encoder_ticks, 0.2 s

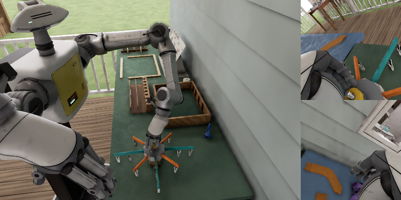R joints 6 97 44 112 99 -99 28, 443 -532 546, 0 0 -100, 100 0 0, 104, tips 9 -10 133, 25 112 135, 7 113 135, -11 113 131. L joints 94 34 -113 94 -36 27 109, 492 -72 126, 0 1 -100, 29 96 0, 40, tips 14 -23 134, 25 -79 136, 7 -79 135, -11 -44 71. Torso joints 770. Base. Camera 615 -701 852, -16 79 -59, 98 17 -4
2113,3151,2544,3325,3176,922,2372,104,9,-10,133,25,112,135,7,113,135,-11,113,131,3118,2437,761,3121,1644,2358,3283,40,14,-23,134,25,-79,136,7,-79,135,-11,-44,71,770,0,0,2048

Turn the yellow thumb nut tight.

2113,3151,2543,3325,3176,923,2372,104,9,-10,133,25,112,135,7,113,135,-11,113,131,3118,2441,758,3128,1643,2340,3295,40,14,-23,134,25,-79,136,7,-79,135,-11,-44,71,769,0,0,2048
